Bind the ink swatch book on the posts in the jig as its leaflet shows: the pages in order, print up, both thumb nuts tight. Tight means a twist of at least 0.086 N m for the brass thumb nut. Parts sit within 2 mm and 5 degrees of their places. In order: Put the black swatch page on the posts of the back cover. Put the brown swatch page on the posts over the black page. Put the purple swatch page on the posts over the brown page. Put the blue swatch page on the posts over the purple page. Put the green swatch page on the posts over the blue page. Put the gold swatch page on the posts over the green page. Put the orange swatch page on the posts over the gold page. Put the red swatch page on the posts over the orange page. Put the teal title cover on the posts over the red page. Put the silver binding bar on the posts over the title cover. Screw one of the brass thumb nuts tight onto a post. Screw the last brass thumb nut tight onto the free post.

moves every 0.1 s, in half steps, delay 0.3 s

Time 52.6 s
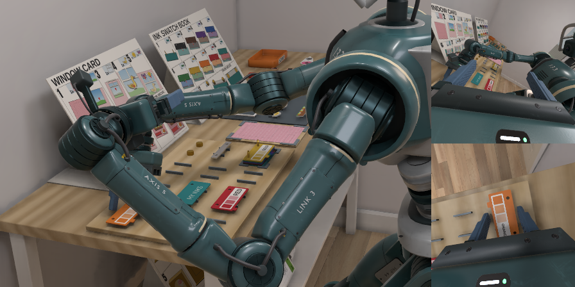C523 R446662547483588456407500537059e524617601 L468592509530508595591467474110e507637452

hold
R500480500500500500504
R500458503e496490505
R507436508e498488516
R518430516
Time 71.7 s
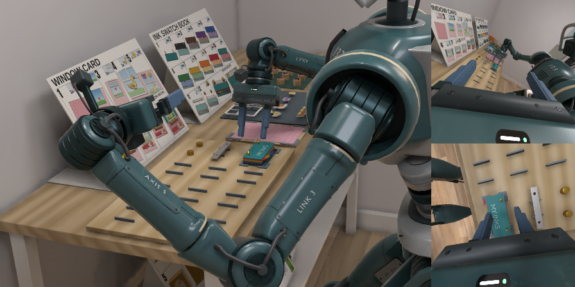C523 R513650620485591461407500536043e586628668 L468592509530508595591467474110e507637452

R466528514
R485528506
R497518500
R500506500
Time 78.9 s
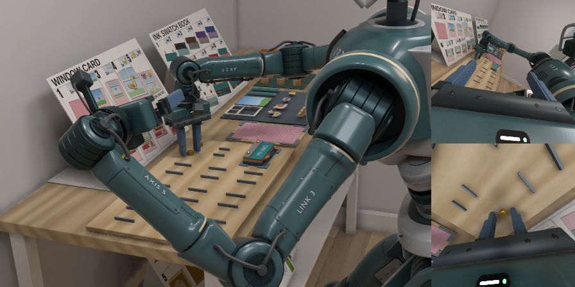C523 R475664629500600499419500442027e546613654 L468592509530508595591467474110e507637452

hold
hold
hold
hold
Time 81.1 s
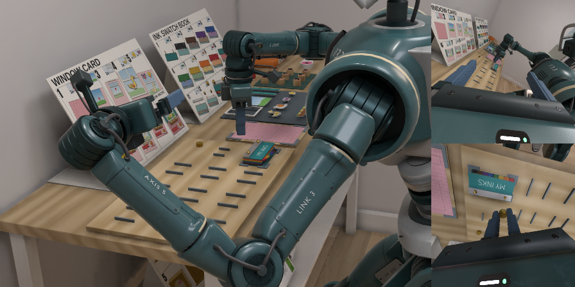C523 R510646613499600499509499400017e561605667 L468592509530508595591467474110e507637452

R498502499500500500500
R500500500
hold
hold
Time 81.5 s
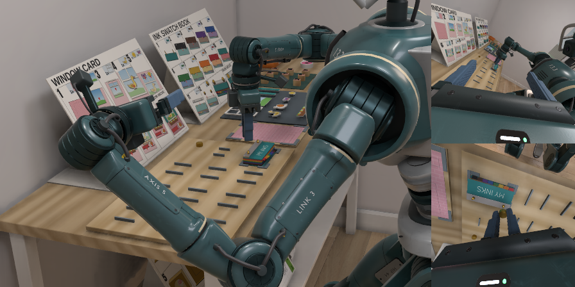C523 R512649612500600499513499401017e562606668 L468592509530508595591467474110e507637452

hold
R498512499
R500522497
R501526498
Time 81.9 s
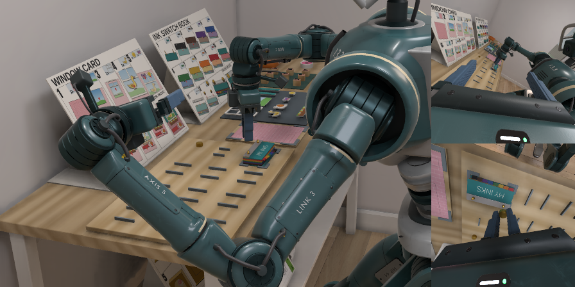C523 R512649612499600499513499401017e562606668 L468592509530508595591467474110e507637452

R500524500
R500520500
R500516500
R500514500
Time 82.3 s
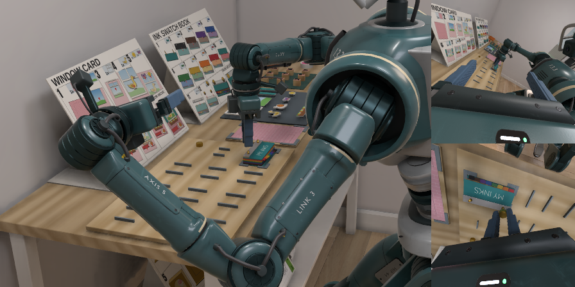C523 R512653612500600499513499401017e562608667 L468592509530508595591467474110e507637452

R500512500
hold
R500502500
hold
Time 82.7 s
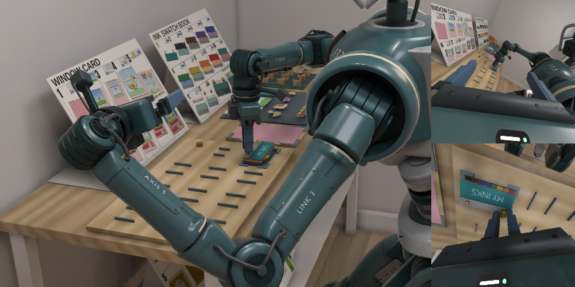C523 R512657612500600499513499401017e562610667 L468592509530508595591467474110e507637452

hold
R500502500500544500500
R500502500500586500500
R500502500500604500500
R500502500500606500500
R500502500499606502500
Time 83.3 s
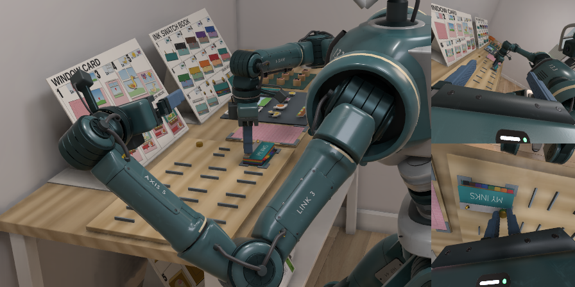C523 R512657612499600500492500400017e563610667 L468592509530508595591467474110e507637452

R500502500499606502500
R500502500500608500500
R498502499500606500500
R498502499499606502500
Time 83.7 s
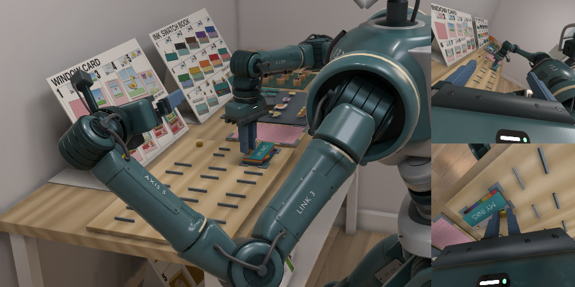C523 R512657612499600500425499434017e563613667 L468592509530508595591467474110e507637452

R498502499499606502500
R498502499499606502500
R498502499499606502500e500496500
R498502499499608502500
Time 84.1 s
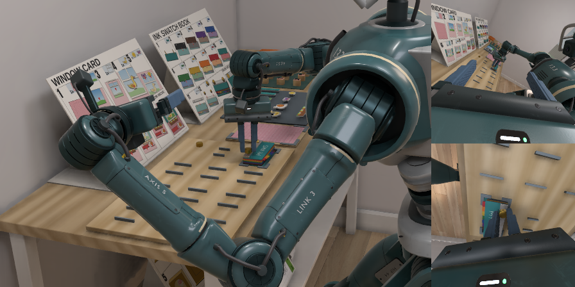C523 R512657612500600500400500506017e563615666 L468591509530508595591467474110e507637452

R498502499500608500500e500498500
R498502499500606500500
R498502499500606500500
R498502499499606502500e500496503
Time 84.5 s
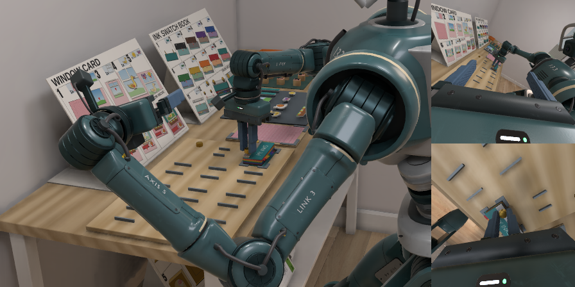C523 R512657612500600500426500567017e563616666 L468591509530508595591467474110e507637452

R498502499499606502500
R498502499500606500500
R498502499500606500500e500506497
R498502499500604500500
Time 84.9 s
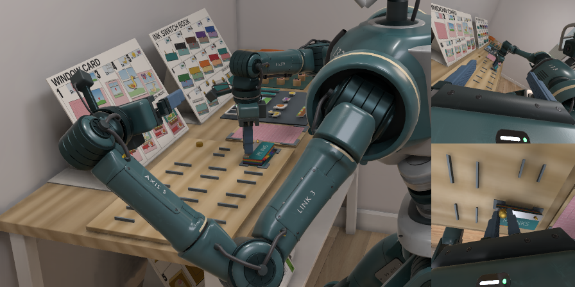C523 R512657612500600500505500600017e563616666 L468592509530508595591467474110e507637452

R500502500499604502500e502490504
R500502500499606502500
R500502500500606500500
R500502500498604499500
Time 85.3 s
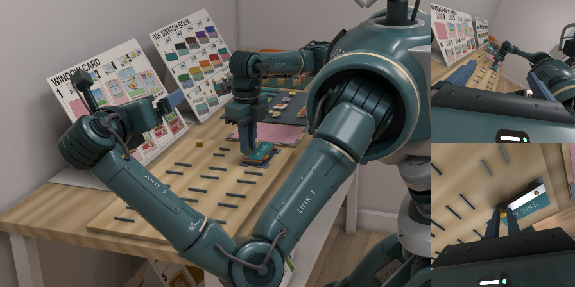C523 R512657612500600500573500568017e563617665 L468591509530508595591467474110e507637452

R500502500498598499500
R500502500500562500500
R500502500500522500500
R500502500500504500500
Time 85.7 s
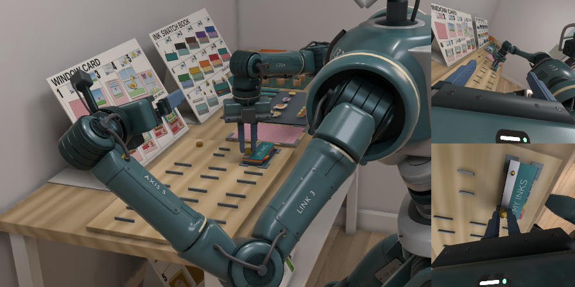C523 R512657612500600499600500497017e563617665 L468592509530508595591467474110e507637452

hold
hold
R500502500500498500514
R500502500500498500510
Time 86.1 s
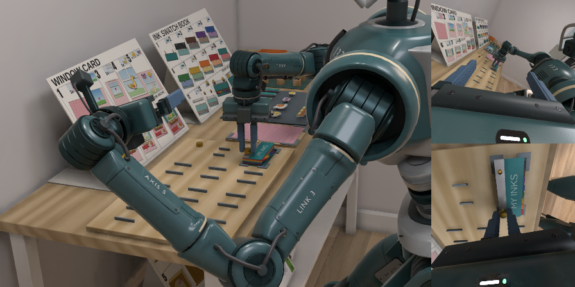C523 R512657612499600499598500478017e563618665 L468592509530508595591467474110e507637452

hold
hold
R500498500500492500500
R500498500500454500500
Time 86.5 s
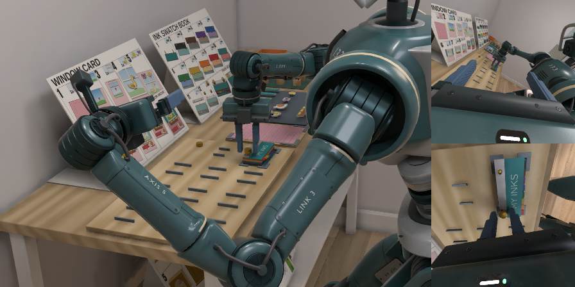C523 R512658612499600499598500479027e563619665 L468592509530508595591467474110e507637452

R500500500500414500500
R500500500500394500500e498480506
R500500500500388500500
R500498500500388500500
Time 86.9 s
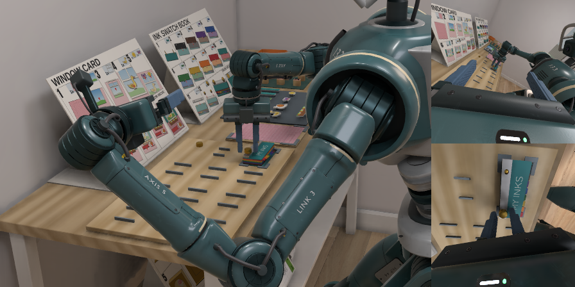C523 R512657612500600499600500502027e563618665 L468592509530508595591467474110e507637452

R500500500500388500500
R499500502502390501500
R499500502502390501500
R500498500500388500500
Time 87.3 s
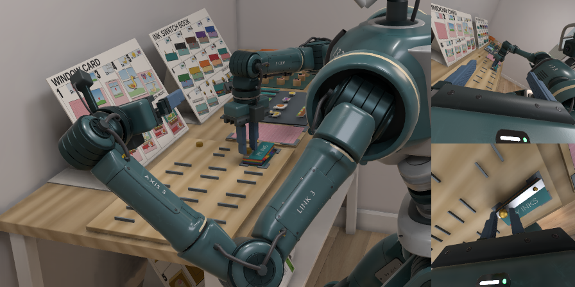C523 R512657612500600499567501574027e563614666 L468592509530508595591467474110e507637452

R502500501500388500500
R500500500500390500500
R500500500500390500500
R500500500500388500500
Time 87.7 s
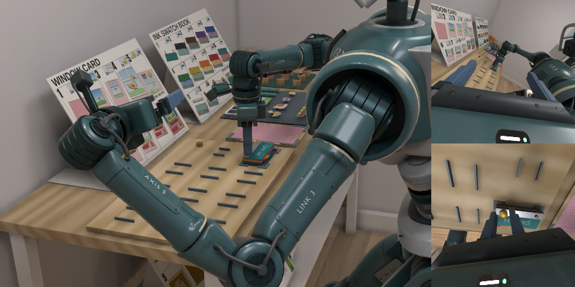C523 R512657612500600500501500600027e563612667 L468592509530508595591467474110e507637452

R500500500500388500500
R500498500500388500500
R500500500500390500500
R500500500500390500500
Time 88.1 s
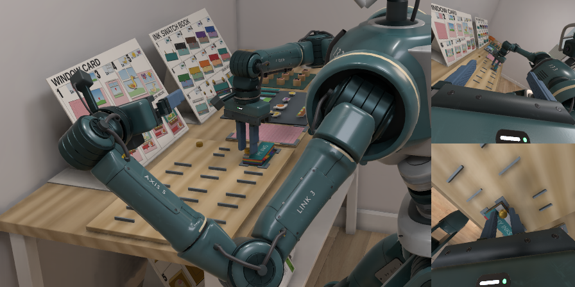C523 R512657612500600500421500561027e563610667 L468592509530508595591467474110e507637452

R500500500500388500500
R500500500500388500500
R500500500500388500500e499486502
R500500500500390500500
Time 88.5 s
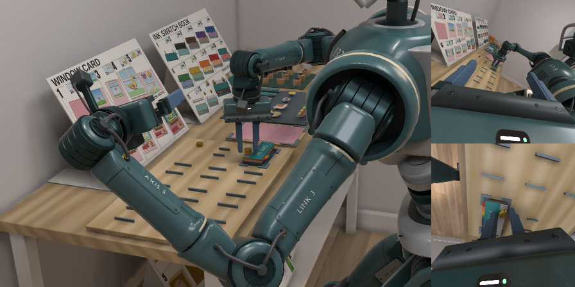C523 R512657612499600499401499484027e563608668 L468592509530508595591467474110e507637452

R500500500502390501500
R500500500500388500500
R500500500500388500500
R500500500500390500500
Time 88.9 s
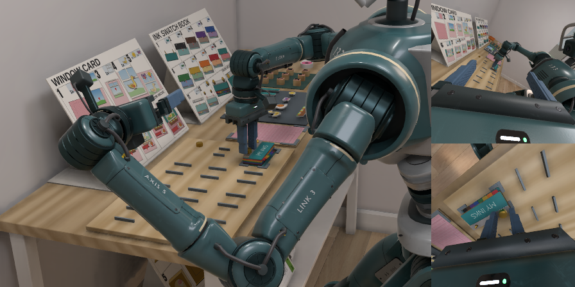C523 R512657612499600499445499417027e562606668 L468592509530508595591467474110e507637452

R500500500502396501482
R500500500502434501500
R500502500501484498500
R500502500501542498500
